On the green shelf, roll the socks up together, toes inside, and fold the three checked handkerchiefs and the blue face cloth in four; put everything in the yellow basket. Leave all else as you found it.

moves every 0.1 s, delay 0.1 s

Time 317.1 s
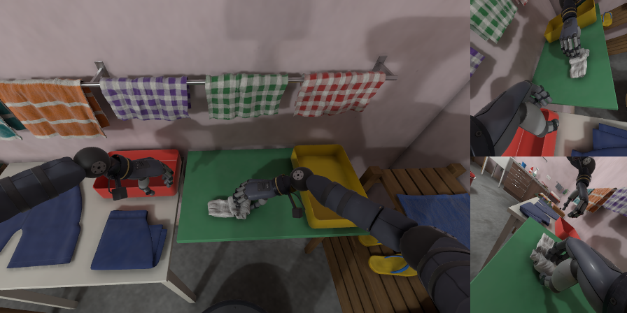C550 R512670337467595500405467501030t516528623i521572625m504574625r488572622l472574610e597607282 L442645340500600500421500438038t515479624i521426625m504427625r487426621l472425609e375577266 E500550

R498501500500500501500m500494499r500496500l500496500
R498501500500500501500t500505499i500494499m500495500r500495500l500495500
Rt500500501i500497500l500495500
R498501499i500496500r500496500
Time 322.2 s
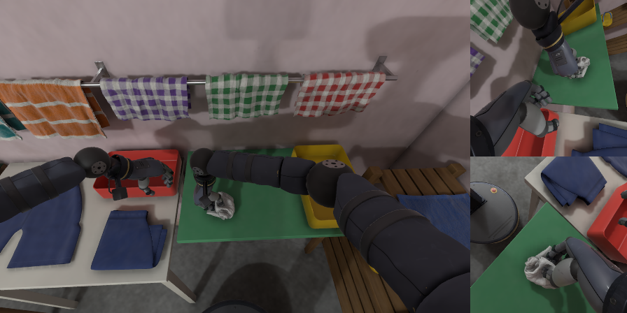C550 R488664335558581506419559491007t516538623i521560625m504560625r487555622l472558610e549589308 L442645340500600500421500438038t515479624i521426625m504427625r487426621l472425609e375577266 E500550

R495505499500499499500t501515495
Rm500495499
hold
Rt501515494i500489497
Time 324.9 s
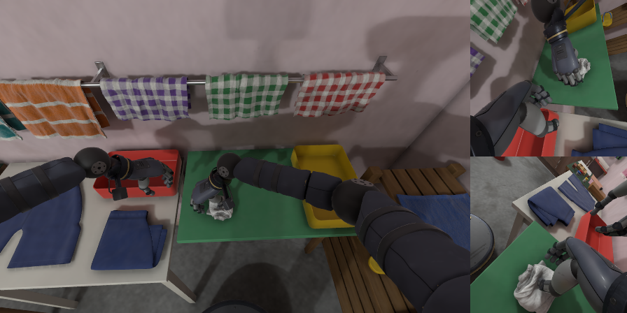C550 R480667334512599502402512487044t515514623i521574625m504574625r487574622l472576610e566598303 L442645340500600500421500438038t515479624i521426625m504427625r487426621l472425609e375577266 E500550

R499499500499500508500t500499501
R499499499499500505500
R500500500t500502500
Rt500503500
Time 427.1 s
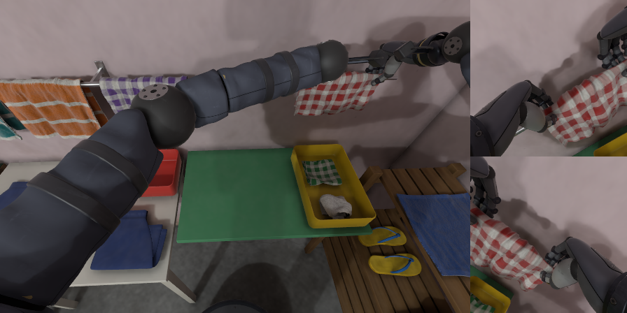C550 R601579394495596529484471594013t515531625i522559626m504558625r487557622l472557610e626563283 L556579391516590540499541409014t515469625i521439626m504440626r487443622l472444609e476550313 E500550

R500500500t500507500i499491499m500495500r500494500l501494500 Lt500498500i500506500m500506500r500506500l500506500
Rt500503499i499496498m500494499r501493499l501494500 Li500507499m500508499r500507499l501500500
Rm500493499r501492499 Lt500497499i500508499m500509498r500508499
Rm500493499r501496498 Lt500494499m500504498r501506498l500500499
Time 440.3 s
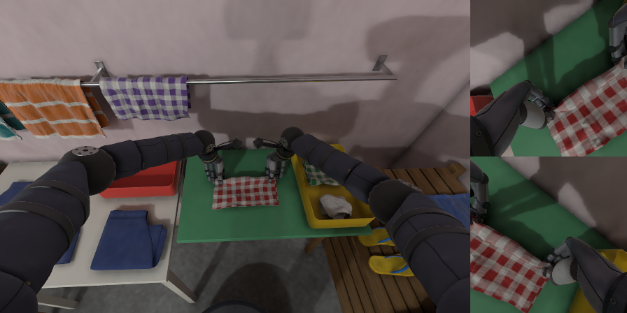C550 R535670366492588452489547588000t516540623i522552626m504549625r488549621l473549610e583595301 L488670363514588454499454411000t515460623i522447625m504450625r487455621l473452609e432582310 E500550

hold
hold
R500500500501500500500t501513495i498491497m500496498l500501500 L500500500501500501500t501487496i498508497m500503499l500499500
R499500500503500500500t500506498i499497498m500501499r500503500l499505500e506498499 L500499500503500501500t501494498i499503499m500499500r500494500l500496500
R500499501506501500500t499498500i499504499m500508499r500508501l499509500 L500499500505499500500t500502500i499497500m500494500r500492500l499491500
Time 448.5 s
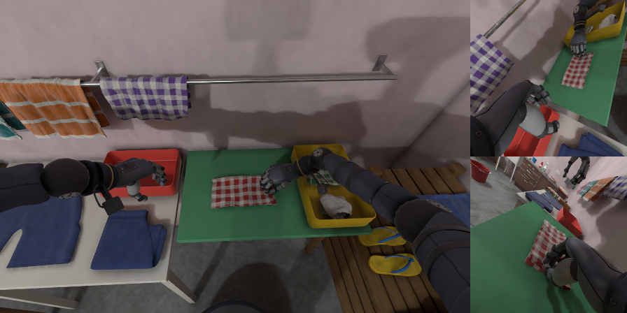C550 R535672354476597499403476494000t516546620i521558624m504562624r488560622l472562610e595599293 L445627327505600507441509420044t515483624i521424625m504424625r487424621l472422609e368550261 E500550

Rt500501500m500498500r500498500l500498500
R499502499500500500500i500497500
Rt500501501r500499500
Rt500501500i500497499m500498499r500499500l500499500
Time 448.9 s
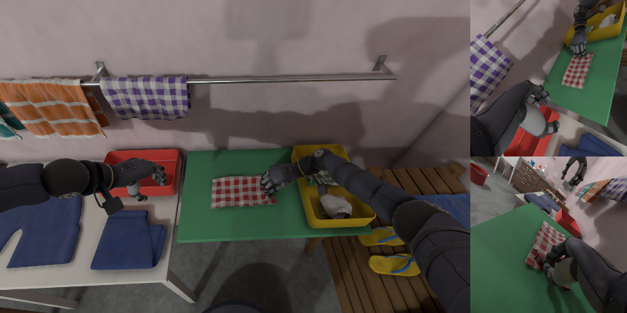C550 R535672354474596499404474495000t516547619i521557624m504560624r488558622l472560610e594600293 L445627327505600507441509420044t515483624i521424625m504424625r487424621l472422609e368550261 E500550

Rt500502500i499496499m500498500r500498500l500498500
Rm500498500
hold
Rt500502500i500496499m500498500r500499500l501499500
R501503500r500499500l501499500
hold
Rt501503499i500494498m500498499r500498500l500498500
hold
R500502500
R499500500500500499500
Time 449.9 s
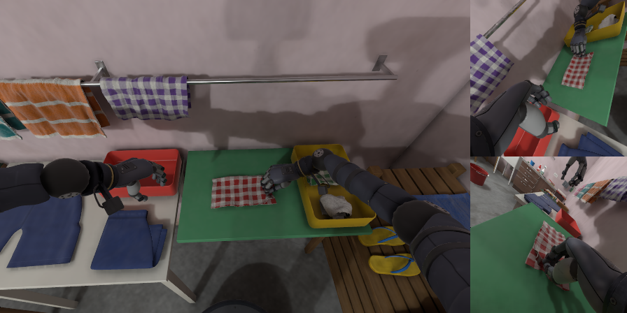C550 R535672354474596499404473495000t516548620i521557624m504557624r488554622l473556610e594600293 L445627327505600507441509420044t515483624i521424625m504424625r487424621l472422609e368550261 E500550

R499497500501500498500
R498493499501499498500
R497490499501499498500
R498490500501500497500m500499500
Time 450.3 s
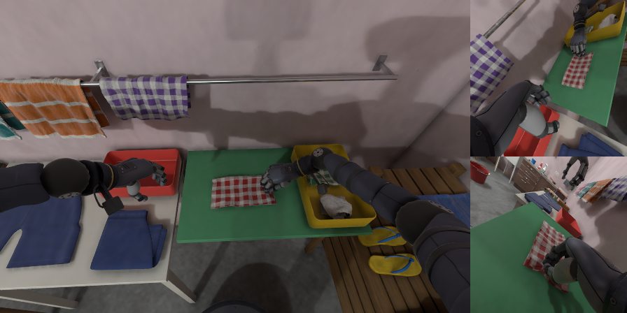C550 R534671354475597499403475494000t515548620i521556624m504556623r488554622l473556610e595599292 L445627327505600507441509420044t515483624i521424625m504424625r487424621l472422609e368549261 E500550

R498492500
R498494500500500499500t500494504i500498501m500499502r500495500l500494500
R499497500500500499500m500498502r500497500l500497500
Rt500496503i500497500m500497501
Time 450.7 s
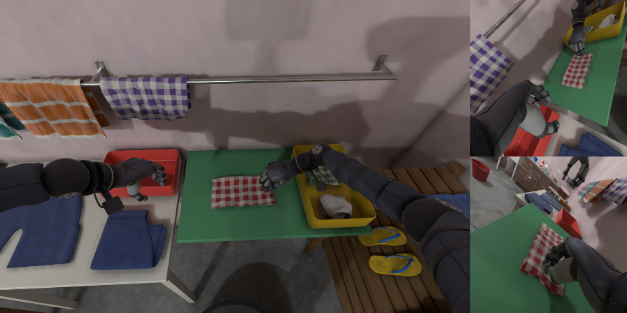C550 R533667354478598500403478494000t515547621i521556625m504556624r488553622l472555610e598597292 L445627327505600507441509420044t515483624i521424625m504424625r487424621l472422609e368549261 E500550

Rt500500501i500495500m500495500
Rt500499500i500497500m500501500
R500500500500500499500t500498500i500499500r500502500l500502500
R499500500500500498500t500495500i500504500m500505500r500506500l500505500
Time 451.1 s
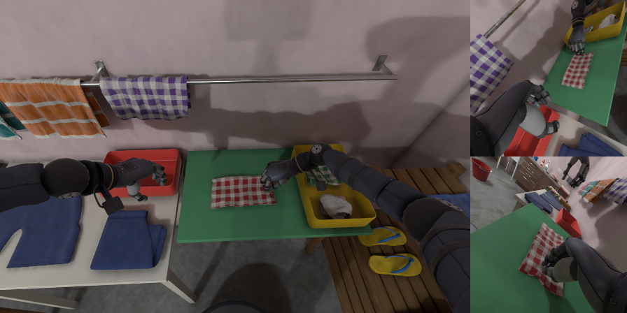C550 R533667354479598500402479494000t515542625i521553626m504552625r488551622l472553610e598597292 L445627327505600507441509420044t515483624i521424625m504424625r487424621l472422609e368549261 E500550

R499499500500500498500t500493500i500507500m500506500r500507499l500507500
R499500500500500497500t500495500i500505500m500504500r500507500l500507500
R499500501500500496500t500493500i500507500m500507500r500508500l500506499
R498499501500500497500i500504500m500504500l500506500
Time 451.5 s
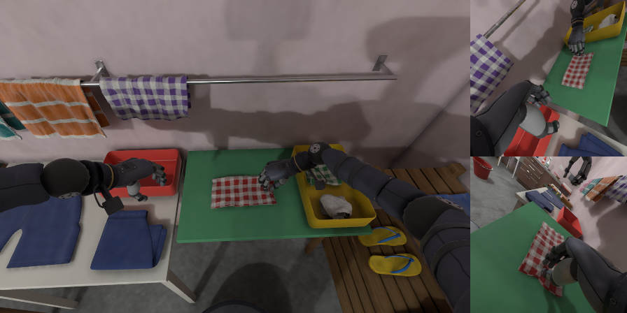C550 R533667354483598500402483494008t515535624i521558626m504559625r488558621l472559610e598596293 L445627327505600507441509420044t515483624i521424625m504424625r487424621l472422609e368549261 E500550

R498499501500500497500t500493500i500507500m500507500r500507500l500508500
R499500500499500497500t500496500i500504500m500503500r500504500l500505500
R499500500499500497500t500493500i500507500m500507500r500507500l500508500
R499500501500500497500t500496500i500504500m500504500r500504500l500504500
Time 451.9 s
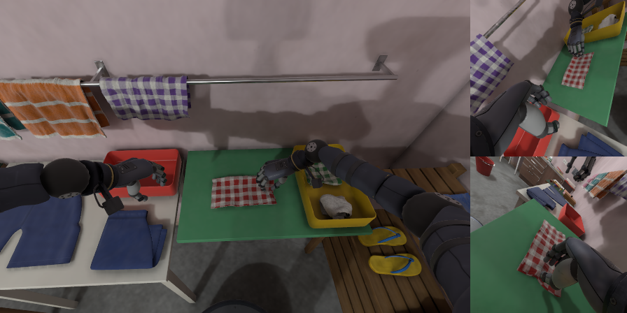C550 R533667354487599500401487494021t515529624i521565626m504565625r488566621l472567609e597595294 L445627327505600507441509420044t515483624i521424625m504424625r487424621l472422609e368549261 E500550

R498501501500500497500t500492500i500508500m500508500r500507500l500508500
R498503500500500496500t500496500i500504500m500503500r500503500l500503500
R499505500500500496500t500495500i500504500m500504500r500504500l500504500
R499506500500500496500
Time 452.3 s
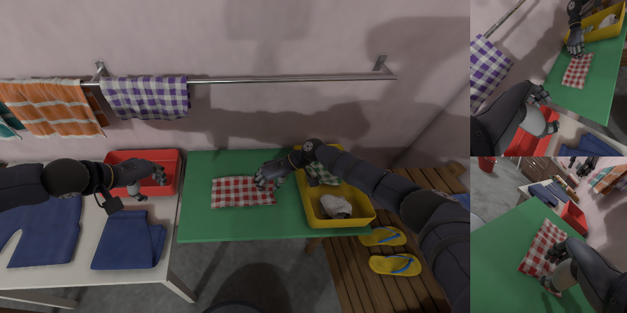C550 R532668354493600500400493494036t514522624i521572626m504572625r488572622l472575609e596594296 L445627327505600507441509420044t515483624i521424625m504424625r487424621l472422609e368549261 E500550

R499506500500500496500r500502500
R500505500
R500503500501500499500
hold
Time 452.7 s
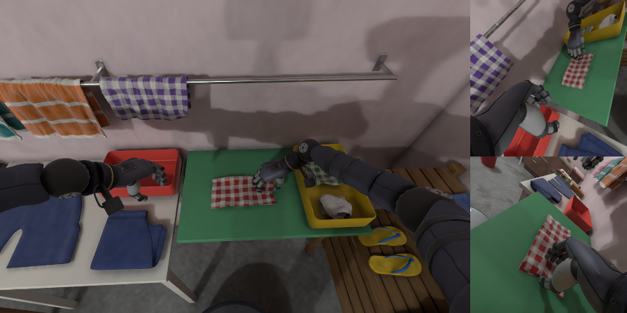C550 R532670355498600499400498494039t514519624i521574626m504574625r488575622l472576609e594594297 L445627327505600507441509420044t515483624i521424625m504424625r487424621l472422609e368549261 E500550

hold
hold
R500502500499500500500
R500504500
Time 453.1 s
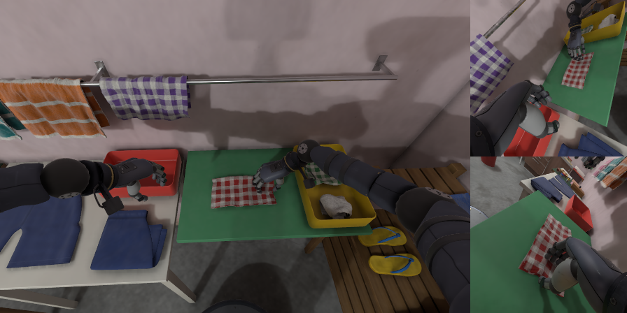C550 R532670355498600500400498494040t514519624i521574626m504574625r488575622l472576609e594594297 L445627327505600507441509420044t515483624i521424625m504424625r487424621l472422609e368550261 E500550

hold
hold
R501502500t501500500
hold
R500503499
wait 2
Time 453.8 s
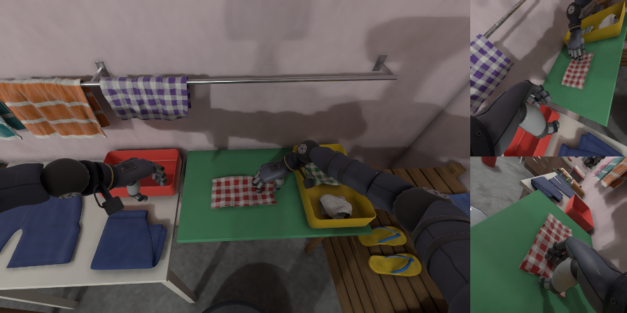C550 R532671355498600500400498494040t515519624i521574626m504574625r488575622l472576609e594595297 L445627327505600507441509420044t515483624i521424625m504424625r487424621l472422609e368550261 E500550

Rt501502500i499499499m500498500r500498500l500499500
Rt501504500i499497500m500499500r500493500l500494500
R500503499500500501500t501509499i500495499m500498500
R499503499500500502500t501515497i500492499m500497499l500495500
R498503499t502523495i500489498m500494499r500498500l500497500
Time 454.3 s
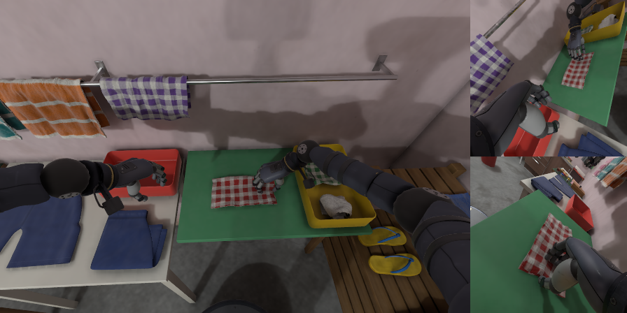C550 R532671355498600500400498494034t515522624i521570625m504572625r488569622l472571609e594595297 L445627327505600507441509420044t515483624i521424625m504424625r487424621l472422609e368550261 E500550

R498502500499500503500t502519495i500491498r500498500l500497500
R498501500t501513496i500493498m501494499r500497500l500496500
R498501500500501503500t500507498i500494499m501495499r500495500l500495500
R498502500500501503500m500495499r500495500
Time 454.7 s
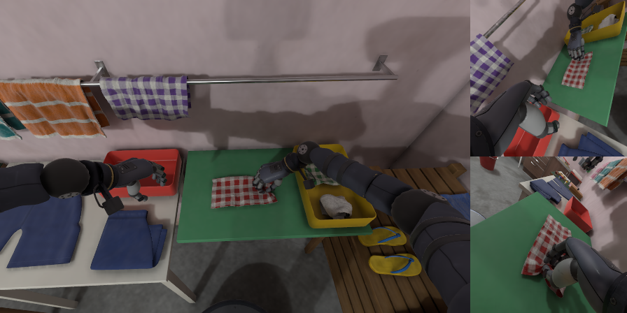C550 R531672354495600499400495494005t517543619i521560623m504566624r488566622l472567609e593596296 L445627327505600507441509420044t515483624i521424625m504424625r487424621l472422609e368549261 E500550

R499502500500500503500t500504500i500496500l501497500
R498502499500499504500t500505499i500495499m500497500r500497500l501497500
R498502499500500504500t500506498m500497500r500497500l500497500
R498502500500500503500t501507498i499494498m500496500r500497500l500497500
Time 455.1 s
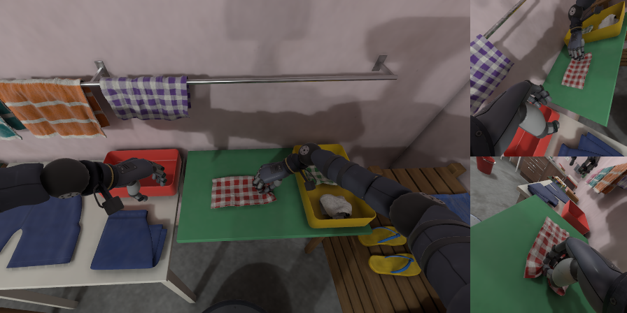C550 R530672355489599499401489494001t516544620i521558623m504562623r488561622l473563609e592597296 L445627327505600507441509420044t515483624i521424625m504424625r487424621l472422609e368550261 E500550

R498502500500500504500i499494499r500497500l500497500
R498502500500500504500
R498503500500500503500t501508497i500492498m500497499r500498500l500498500
R498503500499500503500i500491497m500496499r500498500l500498500
